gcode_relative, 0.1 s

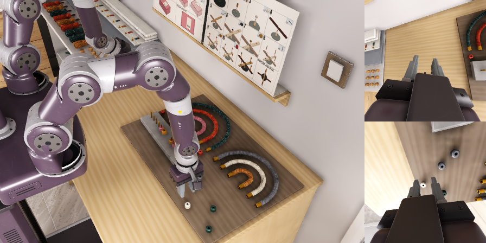R 386 -296 65, 1 0 -100, 100 0 1, 31. L 483 299 203, 67 18 -72, -18 -90 -39, 36. Base. Camera 36 -864 973, 37 64 -67, 86 -51 0

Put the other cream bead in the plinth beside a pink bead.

T1 G91 G1 X-2.9 Y-7.2 Z-2.9
